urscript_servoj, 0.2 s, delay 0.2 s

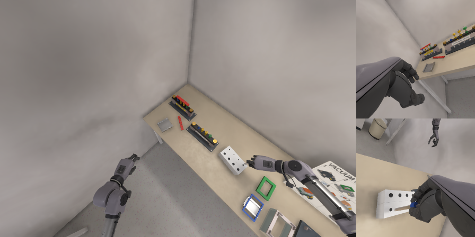R joints -27 64 99 104 -49 -105, 325 -461 184, 31 -3 -95, 10 99 0, 12, tips 15 32 124, 21 58 126, 5 60 125, -12 43 56, -28 41 51. L joints -38 9 127 22 -33 -18, 323 256 208, 33 -9 -94, -91 24 -34, 38, tips 15 -20 125, 23 -73 125, 5 -73 125, -11 -40 66, -27 -37 59. Torso joints 723. Base. Head 0 62. Camera 224 0 968, 47 0 -88, 0 -100 0
servoj([-0.4719, 1.1158, 1.7335, 1.8097, -0.8542, -1.8374]) # right
rq_move(224) # right
set_thumb([0.015, 0.032, 0.124]) # right
set_index([0.021, 0.058, 0.126]) # right
set_middle([0.005, 0.060, 0.125]) # right
set_ring([-0.012, 0.043, 0.056]) # right
set_little([-0.028, 0.041, 0.051]) # right
servoj([-0.6587, 0.1600, 2.2134, 0.3851, -0.5753, -0.3106]) # left
rq_move(155) # left
set_thumb([0.015, -0.020, 0.125]) # left
set_index([0.023, -0.073, 0.125]) # left
set_middle([0.005, -0.073, 0.125]) # left
set_ring([-0.011, -0.040, 0.066]) # left
set_little([-0.027, -0.037, 0.059]) # left
set_torso([0.723])
set_base([0.000, 0.000, 0.0000])
set_head([-0.0014, 1.0806])

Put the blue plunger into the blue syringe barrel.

servoj([-0.5221, 1.3569, 1.9374, 1.8843, -0.7120, -1.6452]) # right
rq_move(255) # right
set_thumb([0.017, 0.052, 0.117]) # right
set_index([0.020, 0.047, 0.121]) # right
set_middle([0.005, 0.050, 0.121]) # right
set_little([-0.028, 0.040, 0.051]) # right
servoj([-0.6601, 0.1642, 2.2139, 0.3842, -0.5738, -0.3067]) # left
set_thumb([0.015, -0.021, 0.125]) # left
set_index([0.022, -0.073, 0.125]) # left
set_base([0.000, 0.000, 0.0001])
